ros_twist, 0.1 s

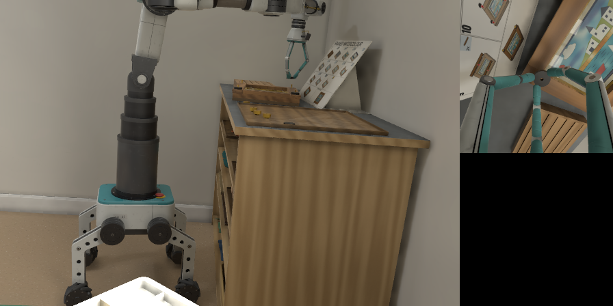R 654 118 897, -1 0 -100, -95 30 1, 22, tips 0 -10 198, 24 14 199, -13 8 199. Base. Camera -66 -1784 1016, 23 94 -23, 97 -22 8

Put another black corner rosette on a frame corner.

twist: {linear: {x: 0.021, y: 0.024, z: -0.026}, angular: {x: 0.00, y: 0.00, z: 0.00}}
gripper: {position: 0.007}
thumb: {thumb_x: 0.000, thumb_y: 0.000, thumb_z: 0.000}
index: {index_x: 0.000, index_y: 0.000, index_z: 0.000}
middle: {middle_x: 0.000, middle_y: 0.000, middle_z: 0.000}
cmd_vel: {linear: {x: 0.000, y: 0.000}, angular: {z: 0.00}}
